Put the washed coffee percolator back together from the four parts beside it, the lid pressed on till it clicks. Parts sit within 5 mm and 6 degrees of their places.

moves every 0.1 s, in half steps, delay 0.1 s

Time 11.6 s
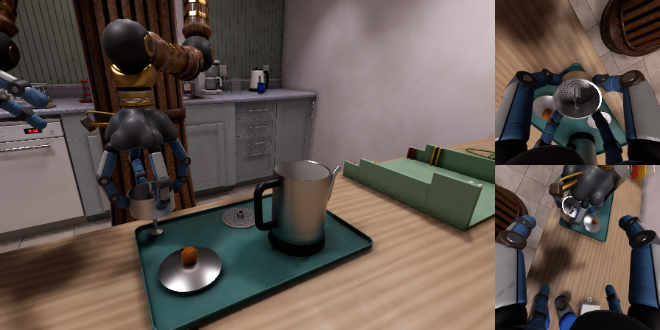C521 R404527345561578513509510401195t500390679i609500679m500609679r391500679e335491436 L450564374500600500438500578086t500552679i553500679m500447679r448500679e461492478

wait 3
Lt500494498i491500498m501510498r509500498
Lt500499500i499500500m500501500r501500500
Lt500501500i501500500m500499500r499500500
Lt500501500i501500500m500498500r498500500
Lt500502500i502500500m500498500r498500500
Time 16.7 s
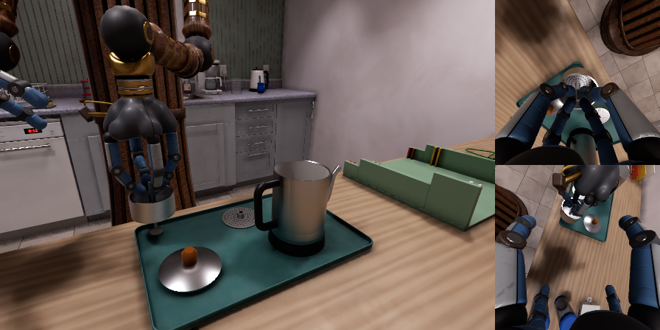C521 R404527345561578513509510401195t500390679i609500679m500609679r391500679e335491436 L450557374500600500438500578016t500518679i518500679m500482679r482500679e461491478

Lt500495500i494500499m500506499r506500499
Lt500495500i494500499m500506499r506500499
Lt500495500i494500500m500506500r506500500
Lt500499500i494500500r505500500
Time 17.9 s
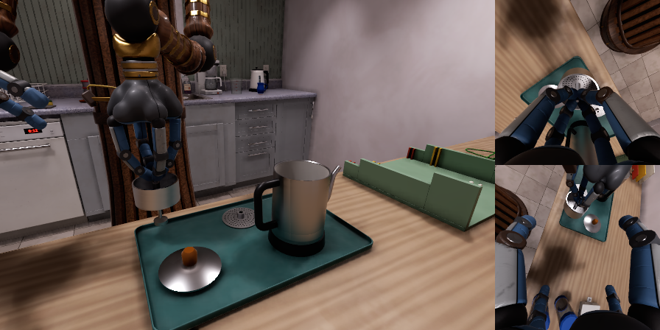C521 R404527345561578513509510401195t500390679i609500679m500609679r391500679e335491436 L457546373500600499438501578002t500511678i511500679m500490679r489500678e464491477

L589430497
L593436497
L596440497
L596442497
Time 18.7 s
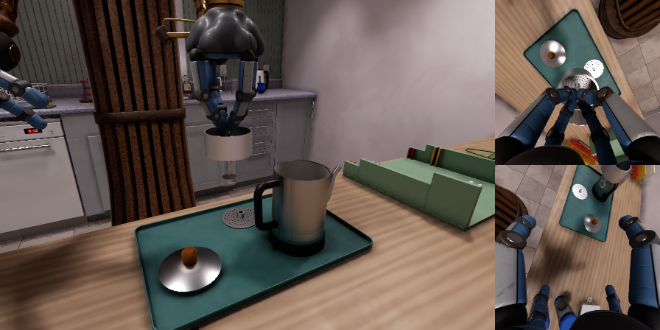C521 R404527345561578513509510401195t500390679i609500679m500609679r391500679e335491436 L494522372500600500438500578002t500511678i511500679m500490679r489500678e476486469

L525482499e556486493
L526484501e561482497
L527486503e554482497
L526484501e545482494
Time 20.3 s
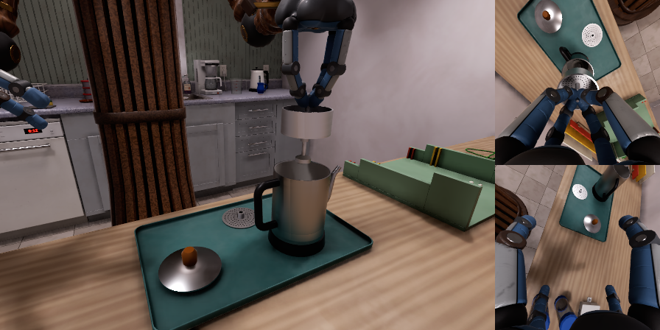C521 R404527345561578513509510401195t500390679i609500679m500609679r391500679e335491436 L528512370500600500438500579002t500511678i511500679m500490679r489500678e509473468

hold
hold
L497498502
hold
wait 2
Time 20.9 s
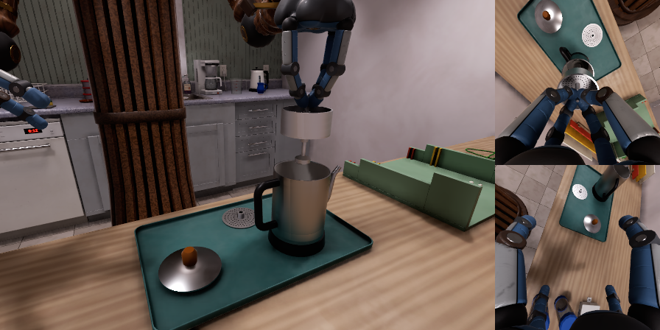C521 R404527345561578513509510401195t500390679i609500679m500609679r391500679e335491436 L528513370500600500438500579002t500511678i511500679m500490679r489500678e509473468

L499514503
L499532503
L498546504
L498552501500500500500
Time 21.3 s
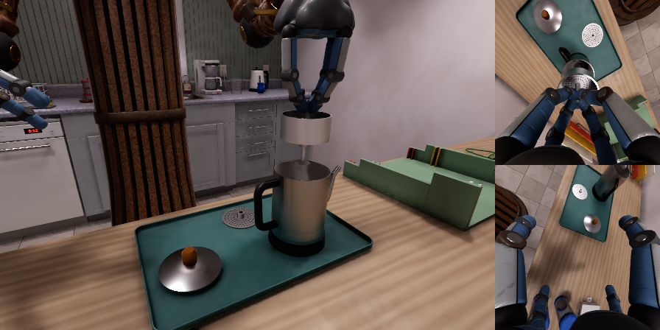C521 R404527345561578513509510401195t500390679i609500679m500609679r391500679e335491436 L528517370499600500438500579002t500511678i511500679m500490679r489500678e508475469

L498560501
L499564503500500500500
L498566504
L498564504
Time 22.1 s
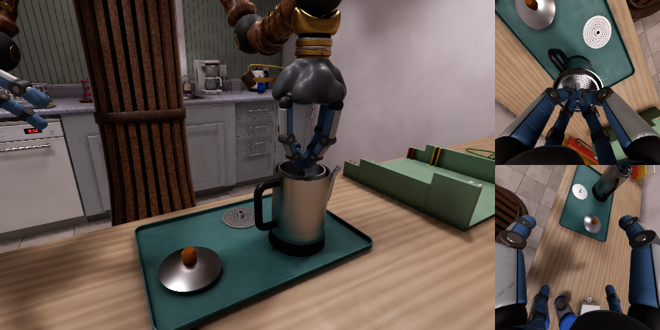C521 R404527345561578513509510401195t500390679i609500679m500609679r391500679e335491436 L528544370499600501438499579002t500511678i511500679m500490679r489500678e504478471

L499522503
L499514503
L499506503
hold
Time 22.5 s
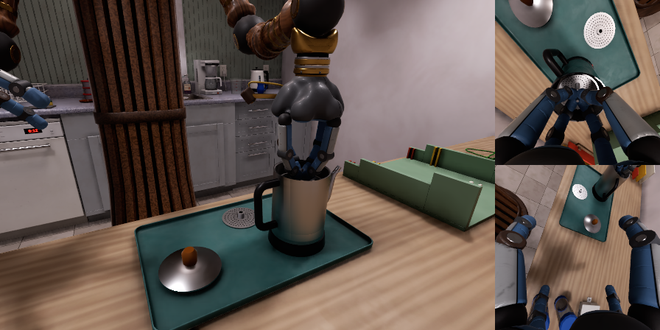C521 R404527345561578513509510401195t500390679i609500679m500609679r391500679e335491436 L528549370499600500438499579002t500511678i511500679m500490679r489500678e503478471

hold
Lt500490494i484501490m500517489r516500490
Lt500496498i494500497m500506497r505500497
Lt500501500i501500500m500499500r499500500
Lt500501500i501500500m500499500r499500500
Lt500502499i502500499m500498499r499500499
Lt500502499i502500499m500498499r498500499
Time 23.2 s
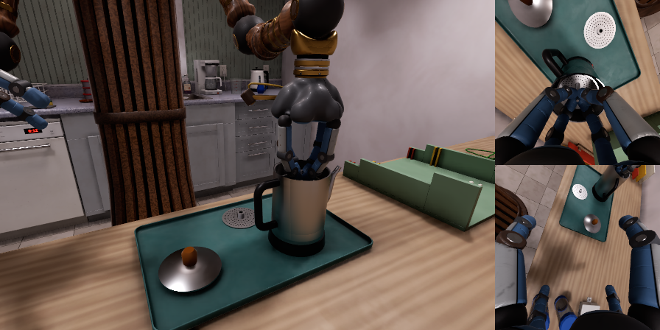C521 R404527345561578513509510401195t500390679i609500679m500609679r391500679e335491436 L528549370499600500438499579006t500513679i513500679m500488679r487500679e503478472

Lt500506500i506500500m500494500r494500500
Lt500507500i508500500m500491500r492500500
Li506500500m500493500
Lt500502500i503500500
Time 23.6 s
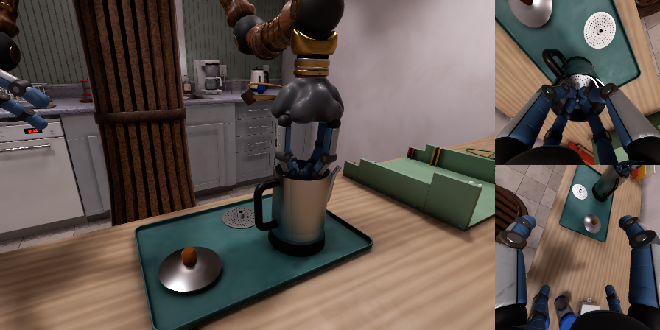C521 R404527345561578513509510401195t500390679i609500679m500609679r391500679e335491436 L528549370499600500438499579018t500520678i519500678m500482678r482500678e503478472

L498494504
L496474505
L489450509
L466440525
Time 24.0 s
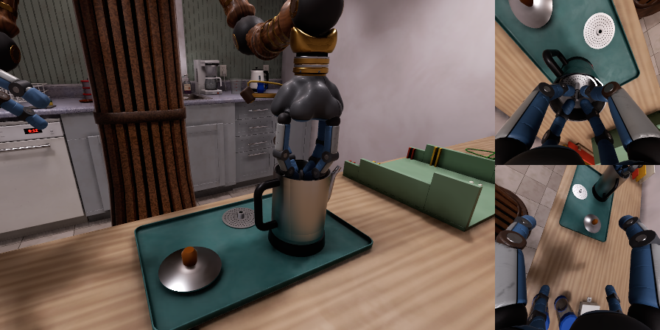C521 R404527345561578513509510401195t500390679i609500679m500609679r391500679e335491436 L528545370499600500438500579022t500521678i520500678m500479678r479500678e503479472

L441446541
L422472553
L412502560
L411526561
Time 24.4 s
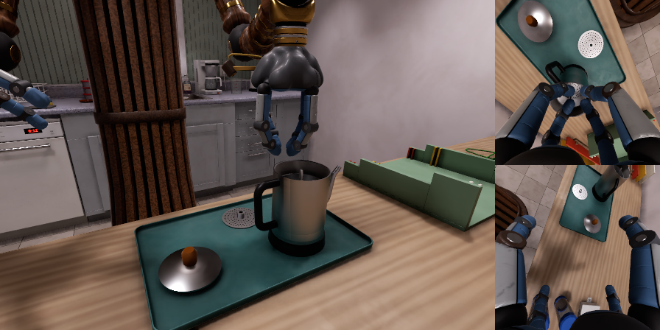C521 R404527345561578513509510401195t500390679i609500679m500609679r391500679e335491436 L514537379499600499438500579022t500520678i520500678m500479678r479500678e493487482

L417542556
L437568543e452524542
L457590530e464516530
L480600517502498499500e477510516
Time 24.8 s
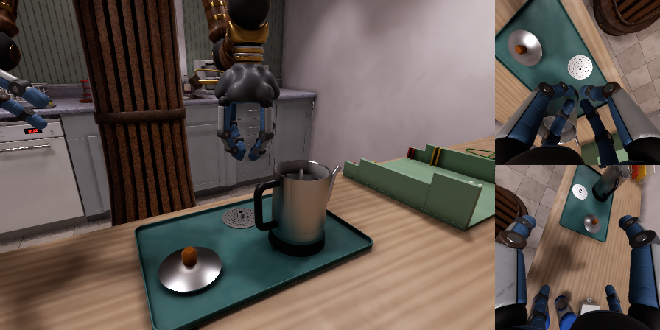C521 R404527345561578513509510401195t500390679i609500679m500609679r391500679e335491436 L499549389500600500438500579022t500520678i520500678m500479678r479500678e481493492

L492598507e489504504
L501578502e497500499
L499554503e501500497
L500528504e502500499
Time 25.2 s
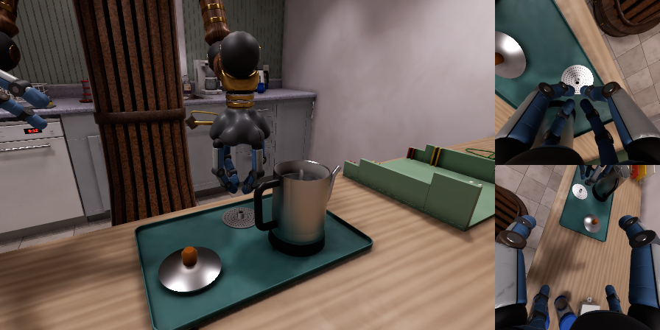C521 R404527345561578513509510401195t500390679i609500679m500609679r391500679e335491436 L497568390500600501438499578022t500520678i520500678m500479678r479500678e479494493

hold
hold
hold
L500528500t500503500i503500500m500497500r497500500
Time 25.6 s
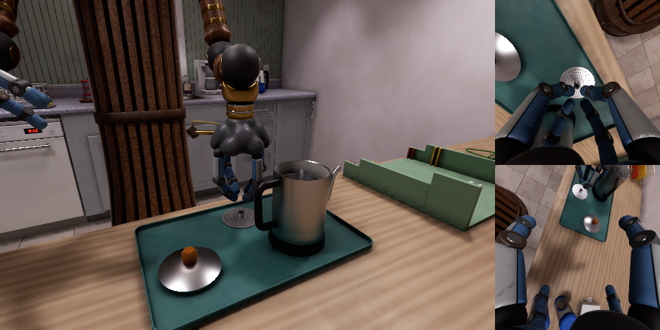C521 R404527345561578513509510401195t500390679i609500679m500609679r391500679e335491436 L497570390500600500438500578022t500520678i520500678m500479678r479500678e479494493

L500556500
L501558502
L501542502497500499500
L499522503
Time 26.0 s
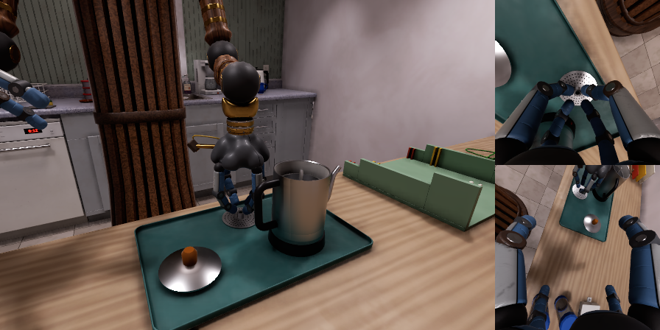C521 R404527345561578513509510401195t500390679i609500679m500609679r391500679e335491436 L497581390500600501438499578027t500523679i523500678m500476678r476500678e480494492

hold
hold
hold
L501500502t500498500i498500500m500502500r502500500
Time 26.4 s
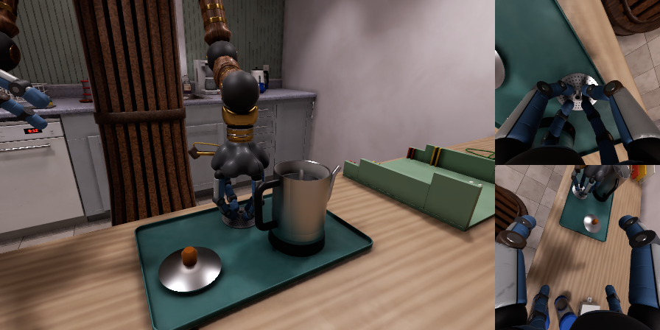C521 R404527345561578513509510401195t500390679i609500679m500609679r391500679e335491436 L497582390500600500438500578028t500523679i523500678m500476678r476500678e479494492

Lt500496500i496500500m500504500r504500500
Lt500496500
Lt500496500i496500500m500504500r504500500
Lt500496500i496500500m500504500r504500500
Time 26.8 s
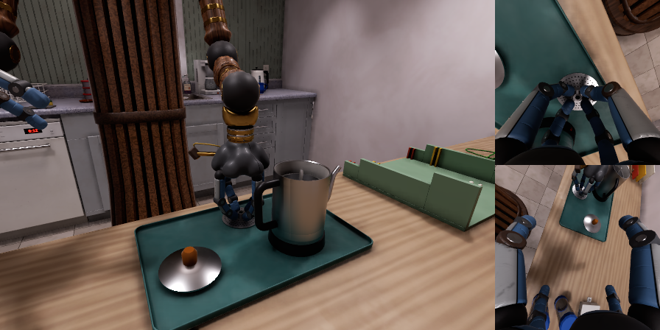C521 R404527345561578513509510401195t500390679i609500679m500609679r391500679e335491436 L497583390500600500438500578021t500520679i520500679m500479679r479500678e479494492

Lt500496500i496500500m500504500r504500500
Lt500496500i495500500m500505500r505500500
Li495500500m500505500r505500500
Lt500498499i497500499m500503499r503500499
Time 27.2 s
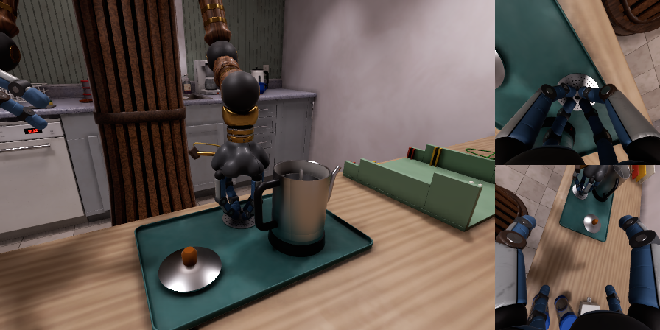C521 R404527345561578513509510401195t500390679i609500679m500609679r391500679e335491436 L497583390500600500438500578014t500516679i517500679m500482679r483500679e479494492

Lt500494496i491500494m500509494r509500494
L499500503t500489493i484500490m500516490r515500490
Lt500488493i482500489m500517489r517500489
L499494503i483500490
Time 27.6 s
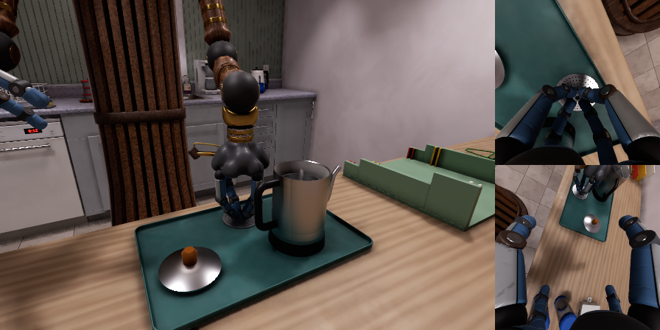C521 R404527345561578513509510401195t500390679i609500679m500609679r391500679e335491436 L497583390500600500438500578011t500515678i515500679m500484678r484500678e479494492

L499474503r515500491
L501450502
L500424500
L498406501
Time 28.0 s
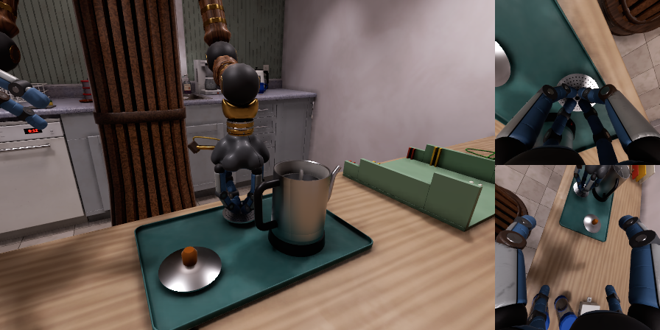C521 R404527345561578513509510401195t500390679i609500679m500609679r391500679e335491436 L497575390500600500438500578011t500515678i515500678m500484678r485500678e478494493

L501398502
L504396500e525492488
L510396494
L521400488
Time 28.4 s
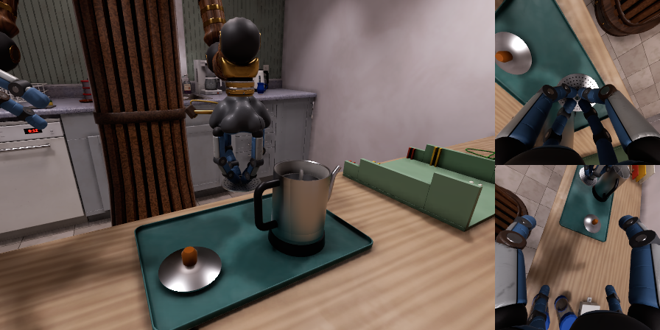C521 R404527345561578513509510401195t500390679i609500679m500609679r391500679e335491436 L498553390500600499438501578011t500515678i515500678m500484678r485500678e481494493

L537410476
L554426466
L571454454
L581480448
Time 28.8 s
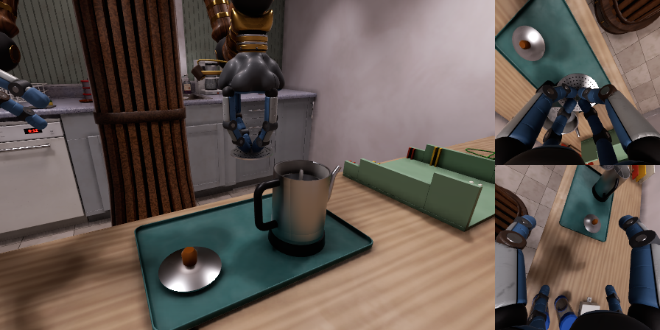C521 R404527345561578513509510401195t500390679i609500679m500609679r391500679e335491436 L507536384500600500438501578011t500515678i515500678m500484678r485500678e492488483

L583500447
L577510450
L559516463
L540516477
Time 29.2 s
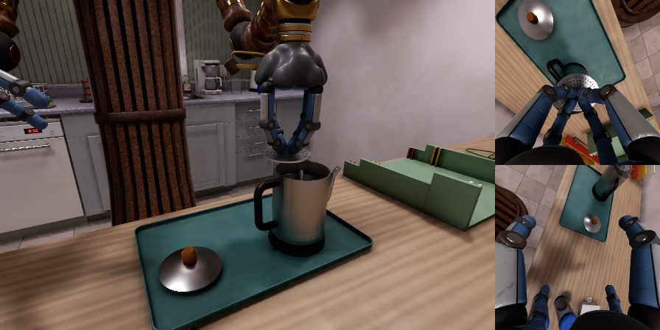C521 R404527345561578513509510401195t500390679i609500679m500609679r391500679e335491436 L524537372500600501438499578011t500515678i515500678m500484678r485500678e503479472

L518510492
hold
L499500503
Li483499489m499516491r515501491
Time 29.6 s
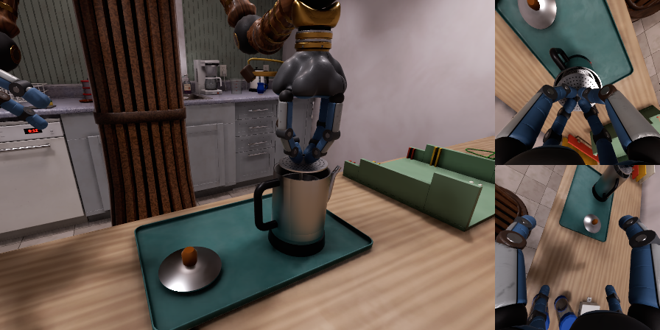C521 R404527345561578513509510401195t500390679i609500679m500609679r391500679e335491436 L528539370500600500438500578011t500515678i515500678m500484678r485500678e503478471

hold
L498502501498500501500e509492495
L498506501499500503500
L500508504499500503500
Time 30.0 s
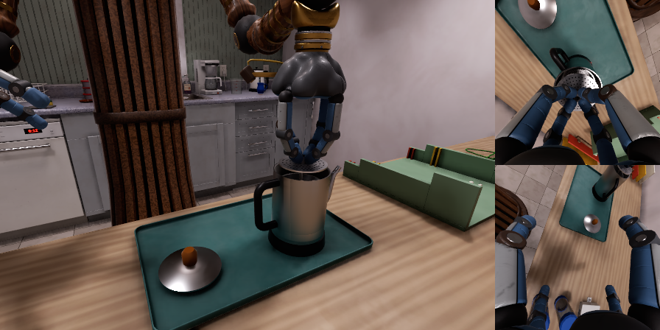C521 R404527345561578513509510401195t500390679i609500679m500609679r391500679e335491436 L528539370499600500438500578011t500515678i515500678m500484678r484500678e504477472

L499508505499500503500
L498508504499500503500
L498508501
L499508503
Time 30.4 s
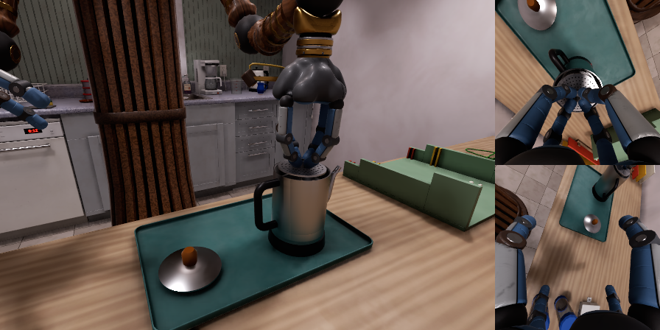C521 R404527345561578513509510401195t500390679i609500679m500609679r391500679e335491436 L528542370497600499438499578011t500515678i515500678m500484678r484500678e504478472

L499508503
L499510503
L499508503
L499508503
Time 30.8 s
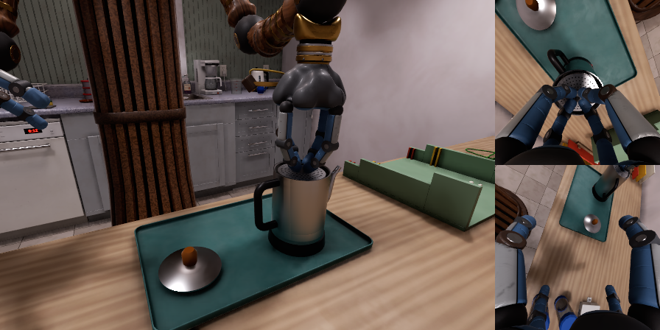C521 R404527345561578513509510401195t500390679i609500679m500609679r391500679e335491436 L528544370497600499438499578011t500515678i515500678m500484678r484500678e504478472

L499508503
L498508501
L498508501
L499508503
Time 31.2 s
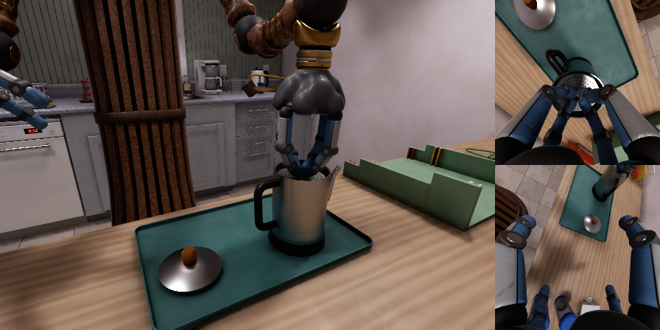C521 R404527345561578513509510401195t500390679i609500679m500609679r391500679e335491436 L528546370497600499438499578011t500515678i515500678m500484678r484500678e503478472

L499508503
L499508503
L499508503
Li484500490m501516491
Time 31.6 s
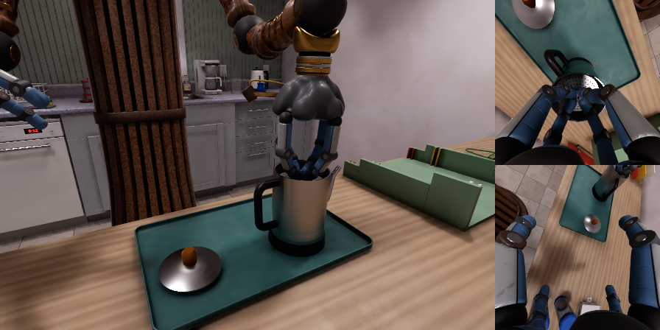C521 R404527345561578513509510401195t500390679i609500679m500609679r391500679e335491436 L528549370497600499438499578011t500515678i515500678m500484678r484500678e503478472

hold
hold
hold
Lt500493496i489500494m500510495r510500495
Lt500498499i497500499m500503499r502500499
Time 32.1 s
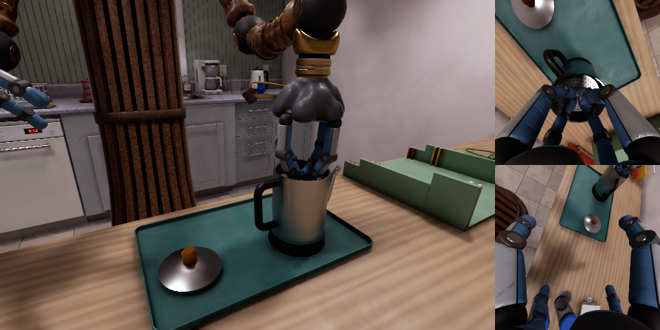C521 R404527345561578513509510401195t500390679i609500679m500609679r391500679e335491436 L528549370497600499438499578013t500516678i517500679m500483679r484500678e503478472

Lt500501500i501500500m500499500r499500500
Lt500501500i501500500m500499500r499500500
L499502503t500502499i502500499m500498499r498500499
Lt500502499i502500499m500498499r498500499
Lt500504500i504500500m500496500r496500500
Lm500496500
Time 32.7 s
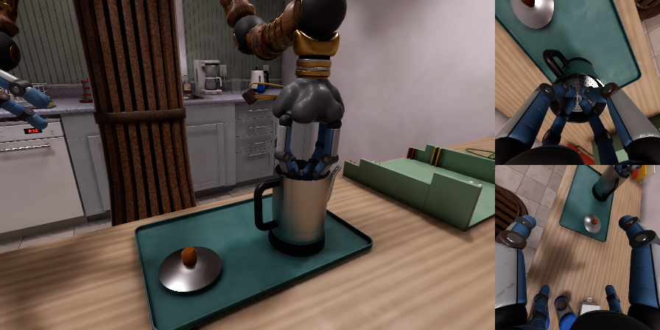C521 R404527345561578513509510401195t500390679i609500679m500609679r391500679e335491436 L528549370497600499438499578018t500519678i519500678m500481678r481500677e503478472

Li502500500r498500500
hold
L497490502m500500501
L493468500m500501500
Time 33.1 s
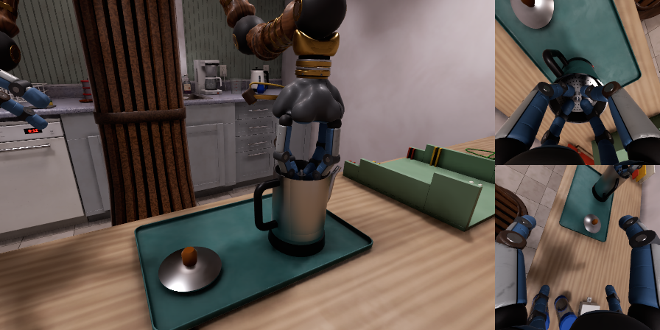C521 R404527345561578513509510401195t500390679i609500679m500609679r391500679e335491436 L528549370497600499438499578023t500521678i521500678m500478678r479500677e503478472

L484446496t500501500m500500501r499500501
L460436484i501500501
L433444472502500499500t500502500i502500501r498500501
L413470463
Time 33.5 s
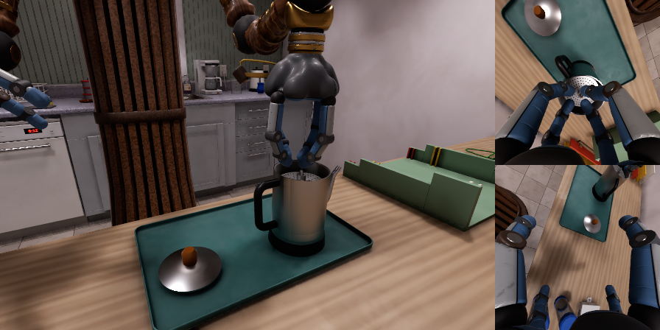C521 R404527345561578513509510401195t500390679i609500679m500609679r391500679e335491436 L520537366498600499438499578024t500522678i522500678m500478679r478500678e502477469

L404496459e479488459
L401514458499500498500e476488459
L404526459m500499500
L408534461
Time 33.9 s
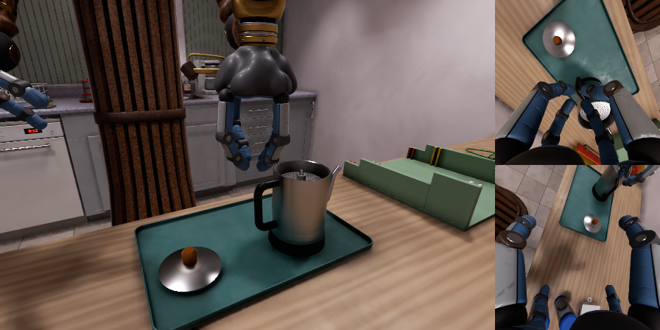C521 R404527345561578513509510401195t500390679i609500679m500609679r391500679e335491436 L499539356499600500438500578025t500523678i523500679m500478679r477500678e496476461

L412544464
L418554467500500500500
L427566471
L442578476
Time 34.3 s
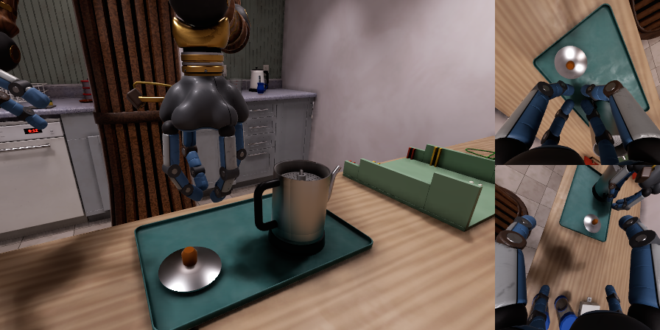C521 R404527345561578513509510401195t500390679i609500679m500609679r391500679e335491436 L483549349499600501438499578026t500523678i523500679m500477679r477500678e489474455

L458580483497502499500
L478568494
L493548500
L502522503
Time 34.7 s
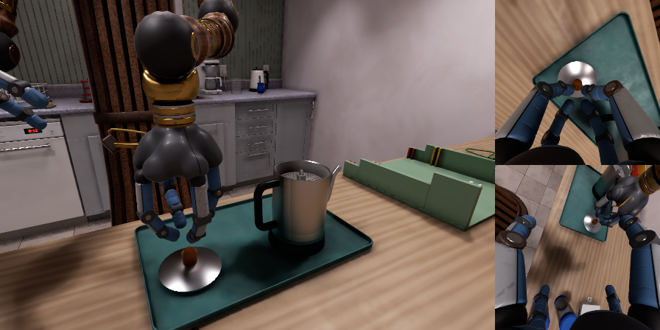C521 R404527345561578513509510401195t500390679i609500679m500609679r391500679e335491436 L475565346500600501438499579026t500523678i523500679m500477679r477500678e482471447

hold
hold
hold
hold
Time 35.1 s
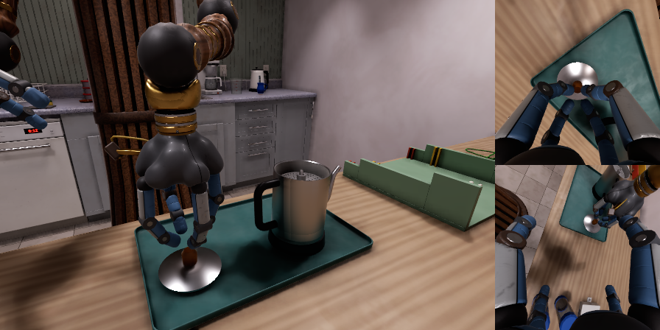C521 R404527345561578513509510401195t500390679i609500679m500609679r391500679e335491436 L475567346500600500438500579026t500523678i523500679m500477679r477500678e481471447

hold
L501498502
hold
L502498503
L502498503
hold
Lt500502500i502500500m500498500r498500500
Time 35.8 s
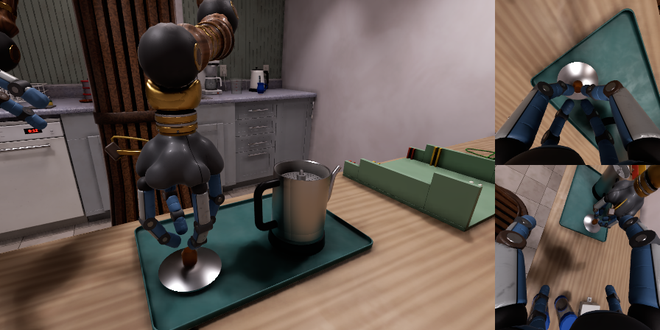C521 R404527345561578513509510401195t500390679i609500679m500609679r391500679e335491436 L475567345500600500438500579026t500523678i523500679m500477679r477500678e481471447

L500516504t500506500i506500500m500494500r494500500
L500542504500498500500
L500550504
L500542504
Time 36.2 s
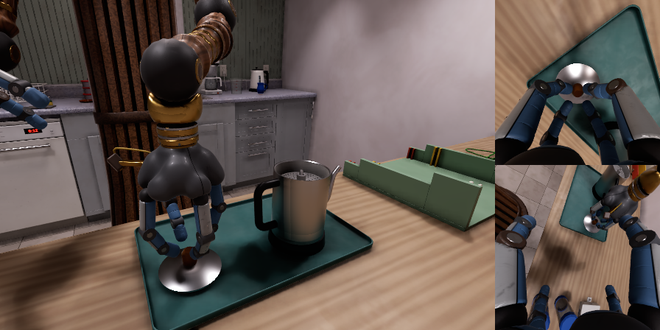C521 R404527345561578513509510401195t500390679i609500679m500609679r391500679e335491436 L475575346500600501438499578037t500529678i528500679m500472679r472500678e479469444

L501526502
L502508503
hold
hold
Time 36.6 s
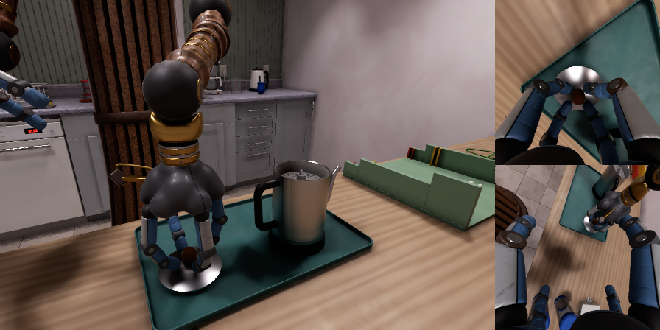C521 R404527345561578513509510401195t500390679i609500679m500609679r391500679e335491436 L475578345500600500438500578038t500529678i529500679m500471679r472500679e477468443

hold
hold
Lt500497501i496500500m500504500r503500500
Lt500496501i495500500m500505500r504500500
Lt500496500m500505500r504500500
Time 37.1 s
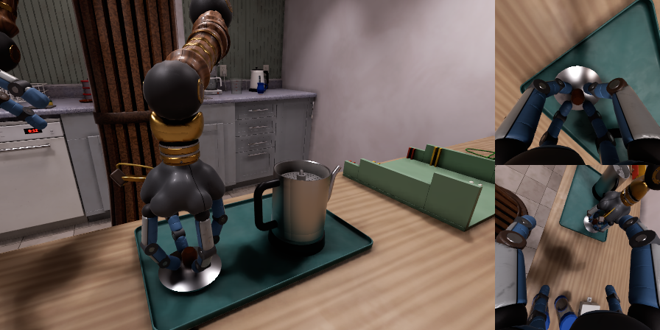C521 R404527345561578513509510401195t500390679i609500679m500609679r391500679e335491436 L475578345500600500438500578035t500527679i527500679m500472679r473500679e477468443

Lt500494500i495500500m500506500r505500500
Lt500495500i495500500m500506500r505500500
Lt500495500i495500500m500506500r505500500
Lt500500499i497500500m500501500r505500500
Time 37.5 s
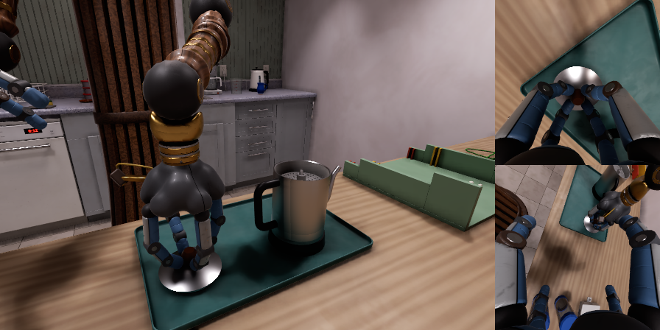C521 R404527345561578513509510401195t500390679i609500679m500609679r391500679e335491436 L475578345500600500438500578024t500522680i522500679m500478680r477500679e478468443

Lt500492496i490500495m500511494r510500495
Lt500482490i476500485m500525484r523500486
Lt500474484i465500475m500536475r534500476
L500490504t500475484i464500474m500536474r534500475
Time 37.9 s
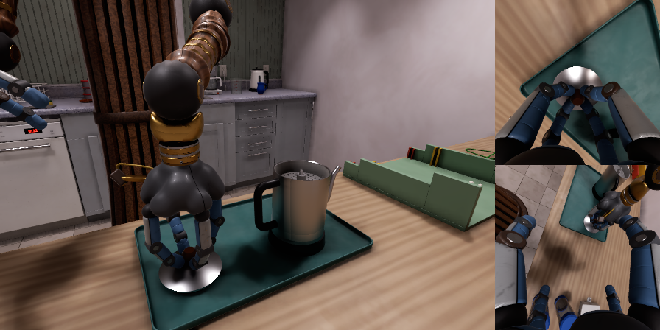C521 R404527345561578513509510401195t500390679i609500679m500609679r391500679e335491436 L475578345500600500438500578020t500520678i520500678m500480679r480500678e477468443

L500466504i465500475
L502440503r533500476e523508516
L502414503e529508518
L503400505e525506515
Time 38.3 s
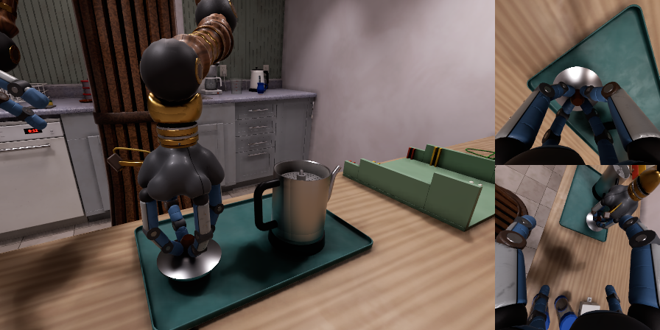C521 R404527345561578513509510401195t500390679i609500679m500609679r391500679e335491436 L475569345500600500438500578020t500520678i520500678m500480678r480500678e480470446

L511394507e525500511
L520396511e527498510
L536402518e529496511
L555412526e533498513
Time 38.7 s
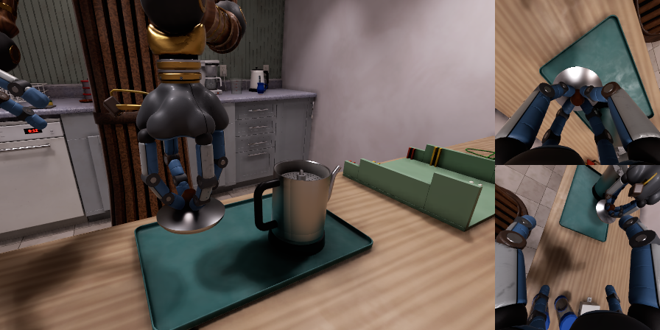C521 R404527345561578513509510401195t500390679i609500679m500609679r391500679e335491436 L480545348500600499438501578020t500520678i520500678m500480678r480500678e488473453

L573428534e537500520
L584448541e539500523
L592468543
L598482545
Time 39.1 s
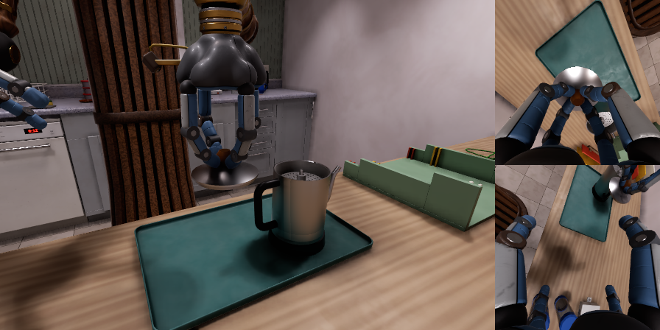C521 R404527345561578513509510401195t500390679i609500679m500609679r391500679e335491436 L497533355500600499438500578020t500520678i520500678m500480678r480500678e496475460

L599492546
L598494545
L593500545
L585504543
